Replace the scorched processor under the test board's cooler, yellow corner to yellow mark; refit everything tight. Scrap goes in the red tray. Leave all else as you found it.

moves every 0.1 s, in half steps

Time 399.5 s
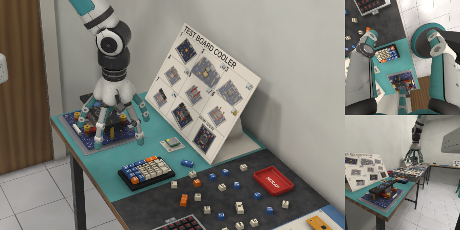C534 R473714554500600500425500566158t500410647i585472647m553573647r447573647l415472647e406575569

R498498500
Ri502499499l498499499
Ri510497495l490497495
Ri519494489l481494489
Ri518494489l482494489
Ri516495489l484495489
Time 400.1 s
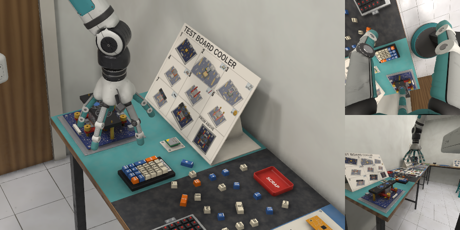C534 R473713554500600500425500566158t500410647i603466637m553573647r447573647l397466637e406575569

Ri512496491l488496491
hold
hold
hold
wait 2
Re492506502
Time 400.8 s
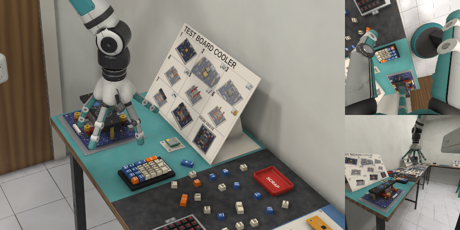C534 R473713554500600500425500566158t500410647i613463629m553573647r447573647l387463629e406575569

Re486512503
R498496500e482516504
Re480516504
Re480520504
Re476522505
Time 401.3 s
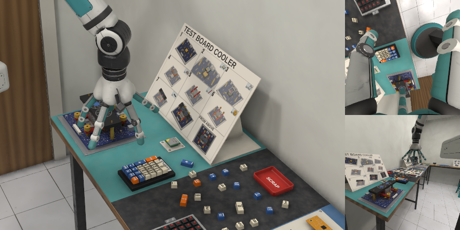C534 R473713554500600500425500566158t500410647i613463629m553573647r447573647l387463629e402579570

Re476526505
Re475528505
Re475530505
Re475532505
Re475532505
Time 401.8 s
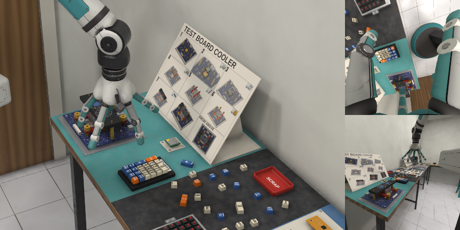C534 R473713554500600500425500566158t500410647i613463629m553573647r447573647l387463629e395587571

Re476532505
Re478532504
Re478532504
Re478534504
Re478536504
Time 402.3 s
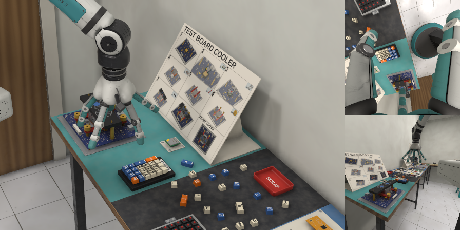C534 R473713554500600500425500566158t500410647i613463629m553573647r447573647l387463629e389595573

Re480536504
R500500500e484532503
Re488526502
Re490518502
Re494514501
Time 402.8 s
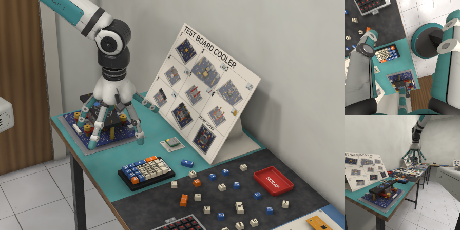C534 R473713554500600500425500566158t500410647i613463629m553573647r447573647l387463629e385603574

hold
hold
hold
hold
hold
B498496504
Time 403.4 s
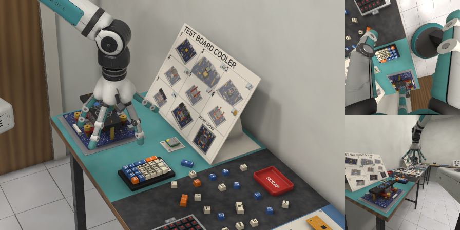C534 R473713555500600500425500566158t500410647i613463629m553573647r447573647l387463629e384604574

B494491512
B489484520
B486477527
B483471534
B480466540
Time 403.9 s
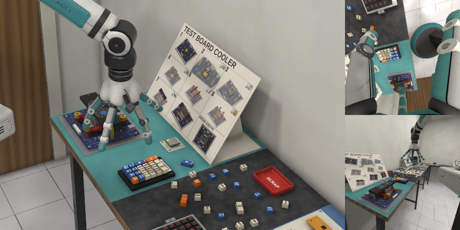C534 R477713554500600500419500559158t500410647i613463629m553573647r447573647l387463629e387604566

B477462546
B474458551
B473455555
B472452557
B471450559
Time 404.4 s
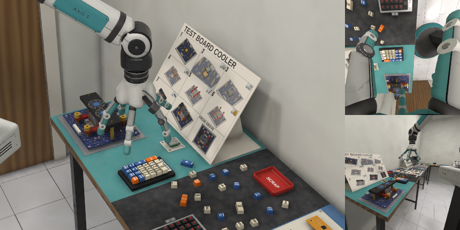C534 R487713552500600500409500541158t500410647i613463629m553573647r447573647l387463629e396604547

B470449561
B471449561
B472450560
B472452557
B473455554
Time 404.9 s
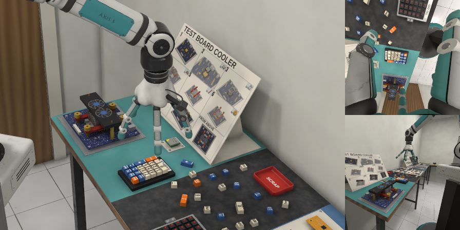C534 R499713554500600500402500521158t500410647i613463629m553573647r447573647l387463629e411604529

B476459549
B478464545
B481468539
B484473532
B487479525
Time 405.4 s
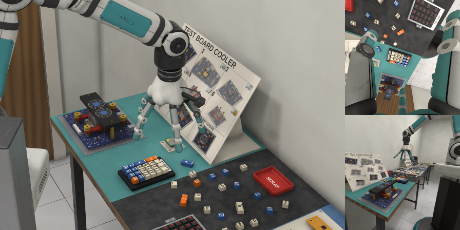C534 R507713556500600500400500506158t500410647i613463629m553573647r447573647l387463629e424604518

B491486518
B495493510
hold
hold
hold
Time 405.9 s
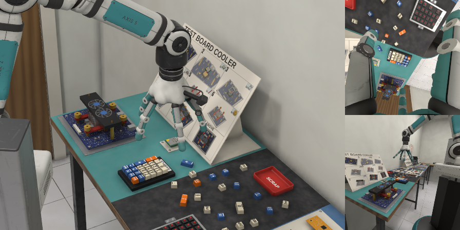C534 R507713557500600500400500503158t500410647i613463629m553573647r447573647l387463629e427604516

hold
hold
hold
hold
R490502512t500501500m499499500r501499500
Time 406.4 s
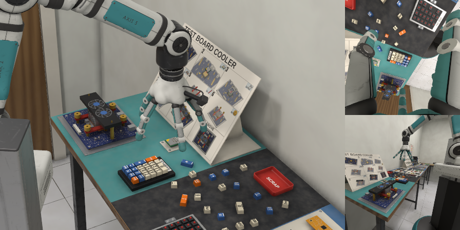C534 R507713557500600500400500503158t500410647i613463629m553573647r447573647l387463629e427604516

R481508526500504500500t500505500m497496500r503496500
R469514545500514500500t500508500m495494500r505494500
R456516562500524500500t500510500m494492500r506492500
R446518576500538500500t500510500m494492500r506492500
R442518584500552500500t500508500m494491500r506491500
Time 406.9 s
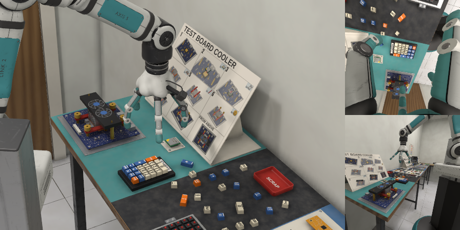C534 R498717570500600500402500521140t500422647i613463629m546563647r454563647l387463629e426604519

R441516588502564500500t500506500m494491500r506491500
R441514588502572500500t500505500m494491500r506491500
R442512584500578500500t500506500m494491500r506491500
R443512581500580500500t500507500m494491500r506491500
R447512578502582500500t500508500m493491500r507491500
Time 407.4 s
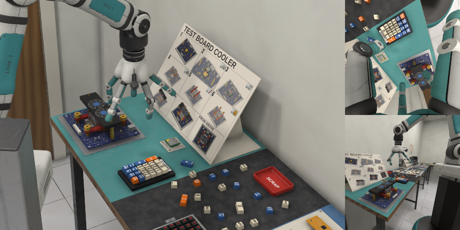C534 R481722596501600499442501581109t500433647i613463629m536549647r464549647l387463629e426606528

R448514576502584502500t500508500m493491500r507491500
R450514574502586502500t500508500m493491500r507491500
R449514572502586500500t500508500m494491500r506491500
R451516569502586500500t500508500m497496500r503496500
R453520567502588500500t500509500m497496500r503496500
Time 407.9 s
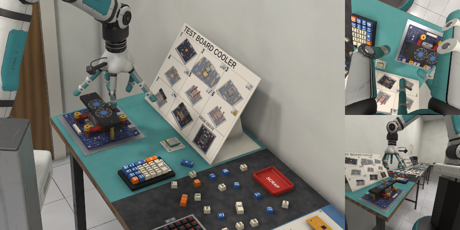C534 R468726616501600500517500599082t500446647i613463629m528538647r472538647l387463629e426609539

R455522567502588500500t500510500
R455530567502588500500t500504499m497495499r503495499
R456538564502590502500m500499500r500499500
R462546555502578502500t500503500
R471550539500558500500
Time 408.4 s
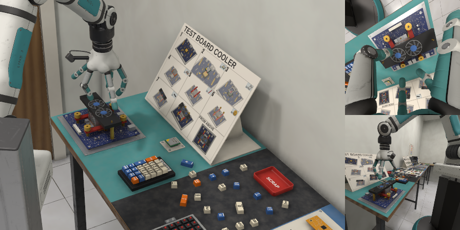C534 R457735631500600500577500564074t500452646i613463629m526535647r474535647l387463629e426616552

R482544522500536500500m500501500r500501500
R493530507502516500500
R500516498
hold
R500500498
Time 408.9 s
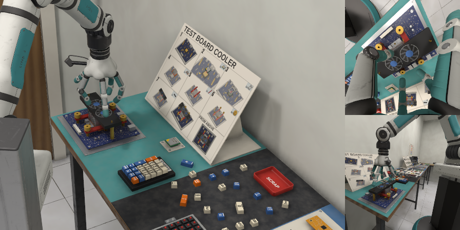C534 R455743634500600500586500550072t500456647i613463629m526536647r474536647l387463629e426620557

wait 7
R502498498
R502496498
hold
hold
hold
R499510496500502502500
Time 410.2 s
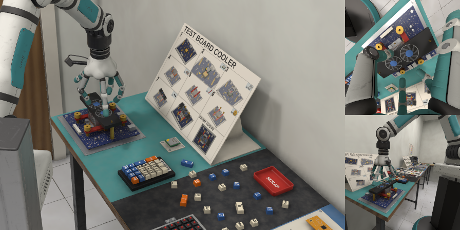C534 R455742634500600500586500550072t500456647i613463629m526536647r474536647l387463629e426620557

R497522495
R499532494
R500534498
R500528498
R500518498
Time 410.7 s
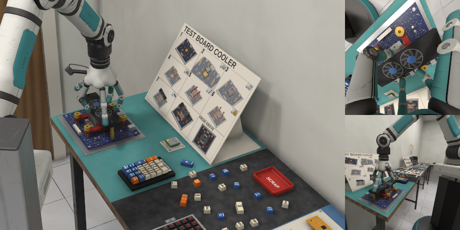C534 R454751634500600500587501550072t500456647i613463629m526536647r474536647l387463629e427622560

R500508498
hold
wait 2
Rt500504500m498497500r503497500
Rt500505500m497495500r503495500
Rt500505500m497495500r503495500
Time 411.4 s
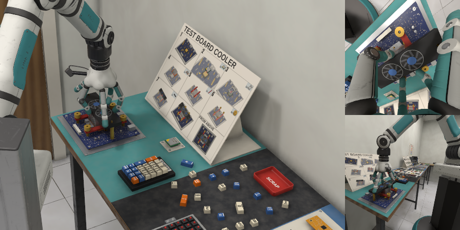C534 R454751634500600500587500550067t500459647i613463629m525534647r476534647l387463629e427623561

Rt500505500m497495500r503495500
Rt500501500m496495500r501499500
Rt500505498m497497498r503497498
Rt500511496i497501503m495493497r506492497l503501503
Rt500518494i494502506m492489495r508488495l506502506
Rt500518494i493502506m492487495r508487495l507502506
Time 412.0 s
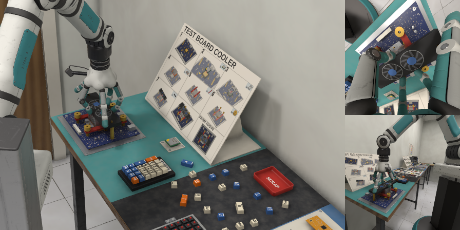C534 R454751634500600500587500550059t500462646i611464631m522531647r479531646l389464631e427623561

Ri493502506l507502506
Ri494502505m493486495r507486495l506502505
Ri494502505l506502505
hold
R502492498
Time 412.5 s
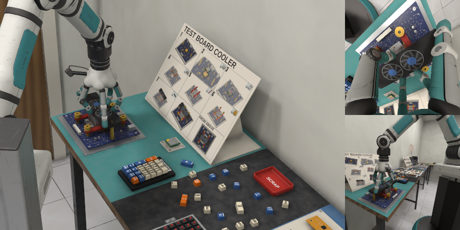C534 R454751634500600500587500550059t500462647i602467638m521530646r479530646l398467639e427623561

R502482498
R500474498
R500470498
R501460496500504500500t500518493m494486495r505486495l502501501
R504446491500508500500
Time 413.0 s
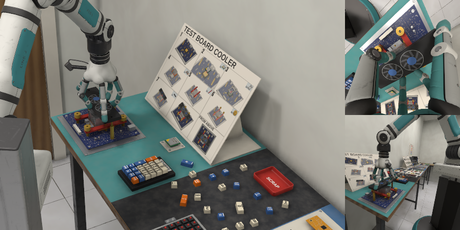C534 R454746634500600500587500549059t500462647i602467639m521530646r479530646l399467639e426620558

R510444478500524500500
R519458455500546500500t500517493l505502503
R526478439500564500500l506502504
R531494430500574500500
R530508428500578500500
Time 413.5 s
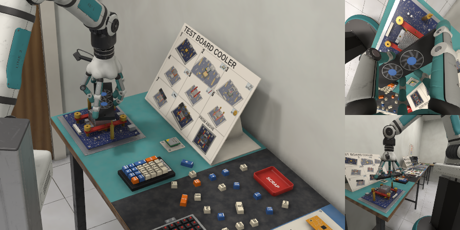C534 R460736622500600500600500506059t500462646i602467639m521530646r479530646l400468640e426613547

R530518428500578500500
R530526428500578500500
R532534428498578500500
R530546428498576500500
R530560428500576498500t500518493m495486495r504486495
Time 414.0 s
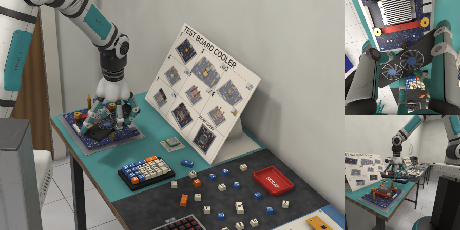C534 R467743605499600500583501444059t500461646i602467639m521530646r479530646l400468640e429611541

R526570437500566498500
R519578453500548500500
R511572473500528500500
R504554489500512500500
R499534496
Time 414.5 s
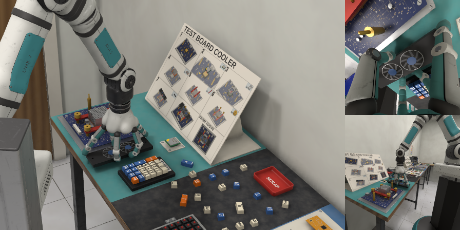C534 R472764593499600500549501413059t500461647i602467638m521530646r479530646l401468640e438617547

R500520498
R500508498
R500502498m496485495
hold
hold
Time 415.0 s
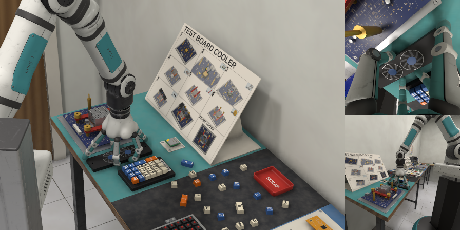C534 R472767593499600500550501413059t500461647i602467639m522530646r479530646l400468640e439619548

Ri498501502r503485496
Rt500509497i499501501m498492498r502493498l502501501
Rt500501500i499500500m499500500r501500500l499500500
Rt500499500i501500500m500501500r500501500l500500501
Rm501501500r499501500
hold
Rt500499500m501500500r499501500l499500500
R500490498t500496500m503503500r497503500l498499498
